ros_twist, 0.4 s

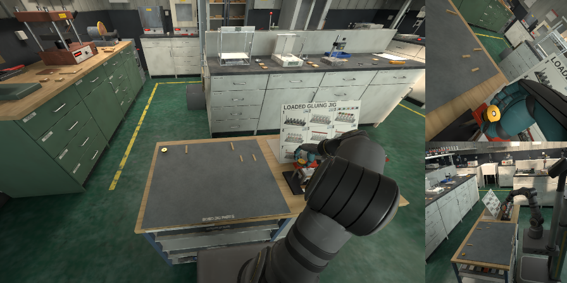R 408 -256 143, -1 -1 -100, 98 22 -2, 29, tips 12 18 105, 18 60 105, 3 60 106. Base. Camera 23 150 633, 74 -8 -67, -10 -99 0

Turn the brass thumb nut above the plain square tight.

twist: {linear: {x: -0.001, y: -0.002, z: 0.000}, angular: {x: 0.01, y: -0.01, z: 2.20}}
gripper: {position: 0.029}
thumb: {thumb_x: 0.000, thumb_y: 0.000, thumb_z: 0.000}
index: {index_x: 0.000, index_y: 0.000, index_z: 0.000}
middle: {middle_x: 0.000, middle_y: 0.000, middle_z: 0.000}
cmd_vel: {linear: {x: 0.000, y: 0.000}, angular: {z: 0.000}}
